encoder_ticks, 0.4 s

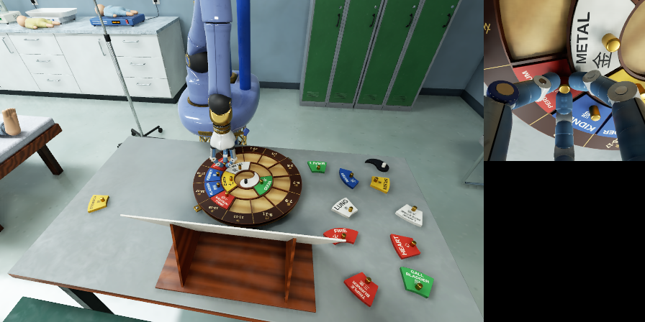R joints -38 32 -11 140 30 9 -6, 317 131 39, 1 -2 -100, 100 8 1, 11, tips 0 -14 147, 12 7 147, -11 6 147. Torso joints 578. Base. Camera 1004 338 659, -74 -15 -65, -17 98 -3
1615,2414,1925,3646,2390,2151,1985,11,0,-14,147,12,7,147,-11,6,147,578,0,0,2048

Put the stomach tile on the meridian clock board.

1583,2377,1879,3648,2365,2195,1995,29,0,-23,147,19,11,147,-19,11,147,578,0,0,2048
